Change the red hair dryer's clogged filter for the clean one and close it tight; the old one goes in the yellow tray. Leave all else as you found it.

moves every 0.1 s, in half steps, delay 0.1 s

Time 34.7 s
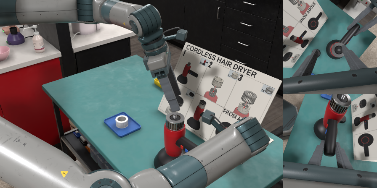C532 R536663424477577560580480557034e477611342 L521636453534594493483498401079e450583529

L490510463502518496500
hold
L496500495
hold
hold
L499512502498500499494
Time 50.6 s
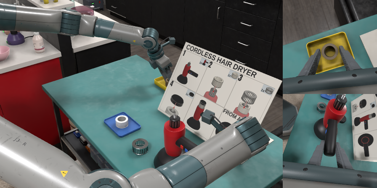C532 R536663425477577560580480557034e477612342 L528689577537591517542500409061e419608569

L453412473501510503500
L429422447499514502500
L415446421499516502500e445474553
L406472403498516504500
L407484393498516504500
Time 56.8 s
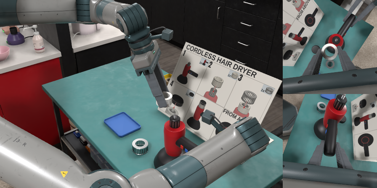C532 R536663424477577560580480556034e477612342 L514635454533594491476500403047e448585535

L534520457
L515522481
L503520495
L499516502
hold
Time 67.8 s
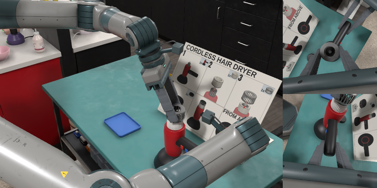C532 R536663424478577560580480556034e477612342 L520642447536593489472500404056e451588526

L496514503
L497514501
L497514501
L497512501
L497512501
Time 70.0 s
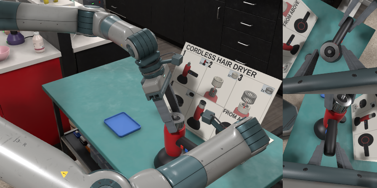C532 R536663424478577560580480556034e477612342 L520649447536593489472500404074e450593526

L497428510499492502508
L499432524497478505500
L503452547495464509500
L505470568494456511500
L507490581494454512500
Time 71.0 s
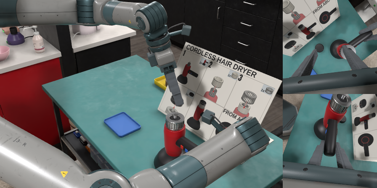C532 R536663424478577560580480556034e477612342 L522637466528596498515494401082e449586532

L501542555494454511500
L501550546496454512500
L500558538495452513500
L498564530495452513500
L497572523494454511500
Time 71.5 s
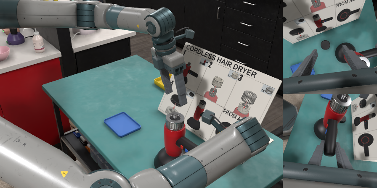C532 R536663424478577560580480556034e477612342 L523647477519598502546493412082e448591533

L494580515494454511500
L494586511494454511500
L494590508496454512500
L495590506496454512500
L494590503494454512500
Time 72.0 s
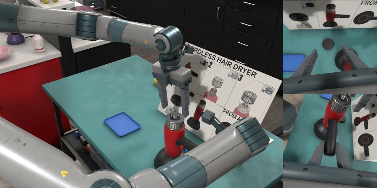C532 R536663424478577560580480556034e477612342 L523663480510599503573495432082e447599529

L494588503494454511500
L494584503494456511500
L494566503496466507500
L495540504
L495516502499490502500
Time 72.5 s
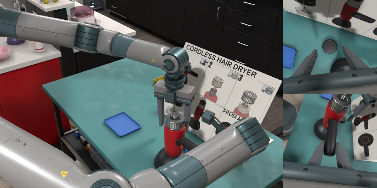C532 R536663424478577560580480556034e477612342 L522681481501600500591500458082e447608522

L497504501
hold
L497498501
L497500501500502500492
L497514501
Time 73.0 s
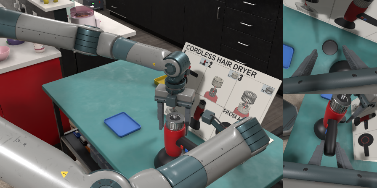C532 R536663424478577560580480556034e477612342 L522683481500600500592500462082e447609521

L497532501
L497544501
L499546502
L497532501499500497500
hold
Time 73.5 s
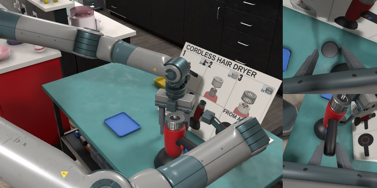C532 R536663424478577560580480556034e477612342 L522689481499600500592501461074e447612519

L497504501
L497500501500500500460
L497498501500500500460
L497498501500500500460
L497498501500500500490
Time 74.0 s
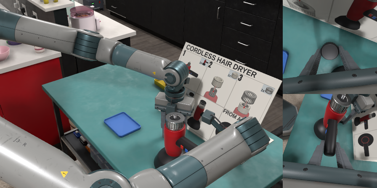C532 R536663424477577560580480556034e477612342 L522692481500600500592500461057e446613519

L497498501500500500490
L497498501500500500490
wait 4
L497486501
L496470500500498500500
L497432501500486500500
L496398500500474500500
L496374500500464500500
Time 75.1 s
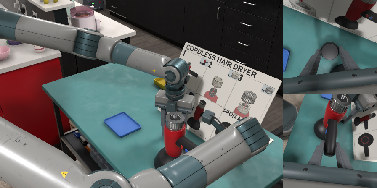C532 R536663424477577560580480556034e477612342 L522688480500600500593500463057e447611520

L496364498500460500500
L496362495500458500500
L495360493499458502500
L494362490499456502500
L495366484499456502500
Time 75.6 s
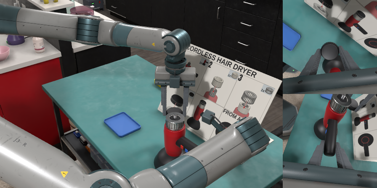C532 R536663424477577560580480556034e477612342 L522662480501600500599499489057e449599524

L492380469500454500500
L492394451500454500500
L488418428500454500500
L487440412500454500500
L486464393500454500500
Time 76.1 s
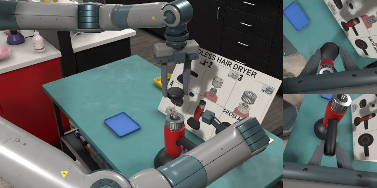C532 R536663424477577560580480556034e477612342 L522638472500600500598500522057e452588520

L484486383500456500500
L486502393500462500500
L487512412500472500500
L490514445498482499500
L493512474
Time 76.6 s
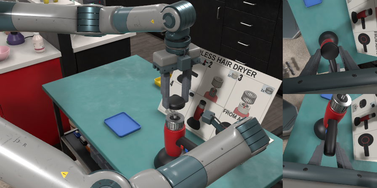C532 R536663424478577560580480556034e477612342 L520635451500600501587500548057e455586504

L495510493
L496508500
hold
hold
hold
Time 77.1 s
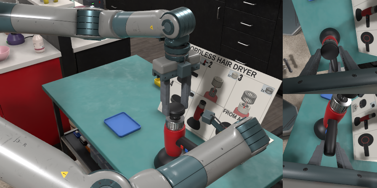C532 R536663424477577560580480556034e477612342 L519638447500600500585500552057e455587502

hold
L497504501
L497512501
L497516501
L497514501
L497514501
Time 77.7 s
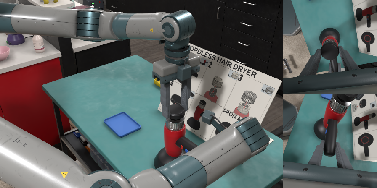C532 R536663424477577560580480556034e477612342 L519640447500600500586500552057e455588502

L496514503
hold
hold
hold
L497500501500522500500
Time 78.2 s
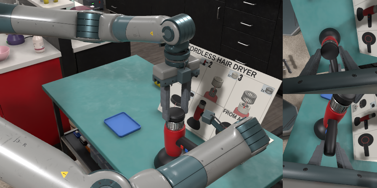C532 R536663424478577560580480556034e477612342 L519642447500600500586500552057e455590502

L497500501500550500500
L497500501500586500500
L497500501500614500500e501494494
L497500501500632500500
L497500501500640500500
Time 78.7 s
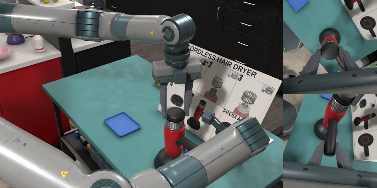C532 R536663424478577560580480556034e477612342 L519642447500600500600500506057e455588502

L497500501500642500500
L497500501500644500500
L497500501500642500500
L497500501500642500500
L497500501500642500500
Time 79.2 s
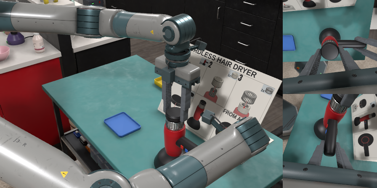C532 R536663424478577560580480556034e477612342 L519642447500600500560500420057e455586503

L497500501500644500500
L497500501500644500500
L497500501500644500500
L497500501500642500500
L497500501500642500500
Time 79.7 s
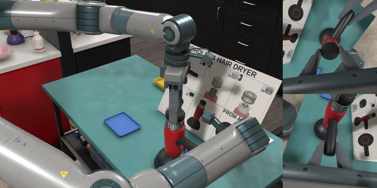C532 R536663424478577560580480556034e477612342 L519642447500600500464500407057e455583503

L496500500500642500500
L496502500500644500500e500500491
L496502500500644500500
L496500500500638500500
L496500500500612500500
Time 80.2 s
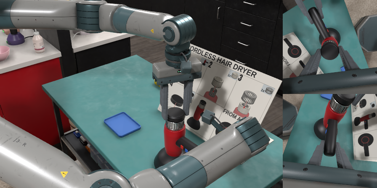C532 R536663424478577560580480556034e477611342 L519642447500600500402500480057e455581503

L496500500500584500500
L496500500500564500500
L496500500500554500500
L496500500500550500500
L496500500500548500500
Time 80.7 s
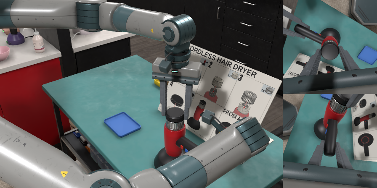C532 R536663424478577560580480556034e477611342 L519642447500600500406500535057e455580504

L496500500500546500500
L496500500500546500500
L496500500500546500500
L496500500500548500500
L496500500500548500500
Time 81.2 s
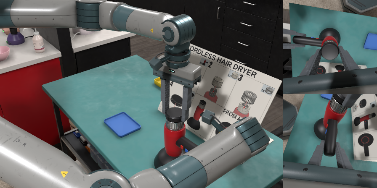C532 R536663424478577560580480556034e477611342 L519642447500600500423500564057e456579504

L496500500500552500500
L496500500500576500500
L496500500500606500500
L496502500500628500500
L497502501500638500500
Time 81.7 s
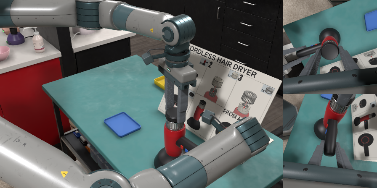C532 R536663424478577560580480556034e477611342 L519642447500600500466500594057e456578504

L497502501500640500500
L497502501500634500500
L497500501500598500500
L497500501500556500500
hold
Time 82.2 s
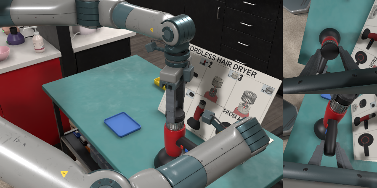C532 R536663424478577560580480556034e477611342 L519642447500600500549500587057e456577504

hold
hold
hold
L497498501
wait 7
L497500501500496500512
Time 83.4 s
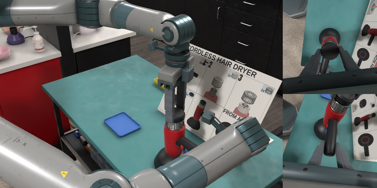C532 R536663424478577560580480556034e477611342 L519642447500600500554500584057e456577504

L497500501500486500500
L496500503500448500500
L496498503500406500500
L495498502500374500500
L496498500500360500500
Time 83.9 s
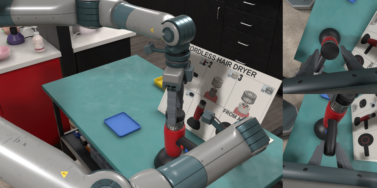C532 R536663424478577560580480556034e477611342 L519643447500600500525500597069e456577504

L496498500500356500500
L497496501500354500500
L496496503500354500500
L496498503500354500500
L496498503500354500500
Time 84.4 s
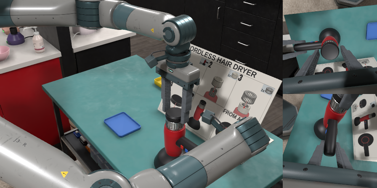C532 R536663424478577560580480556034e477611342 L519642447499600500431499572069e456578504

L497498501501354498500e497516492
L496498500501354498500
L496498500501354498500
L497498501498352499500
L496496503498352499500
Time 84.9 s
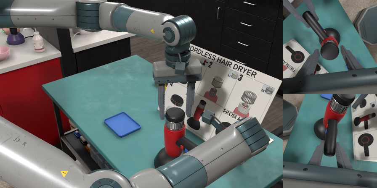C532 R536663424478577560580480556034e477611342 L519642447499600500402500478069e455580503

L496496503498352499500
L496496503500354500500
L497498501500354500500
L497498501500354500500
L497498501500354500500
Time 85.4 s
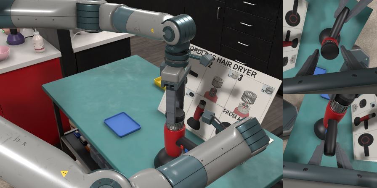C532 R536663424478577560580480556034e477611342 L519642447500600500469499405069e455581504

L497498501500354500500
L497498501500354500500
L496496503500354500500
L496496503500354500500
L496496503501354498500
